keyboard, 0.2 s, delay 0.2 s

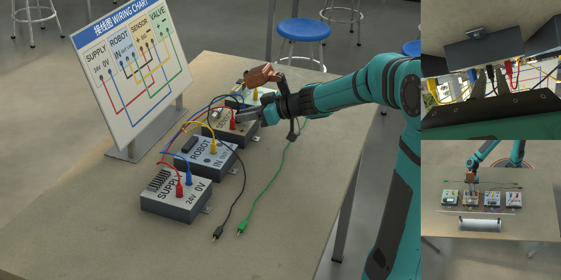R 92 766 1313, -83 41 37, -41 -1 -91, 22. Camera 835, 0 54 84, 100 -1 0

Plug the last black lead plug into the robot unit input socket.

> d11 r25 s9 k5 e4 l2
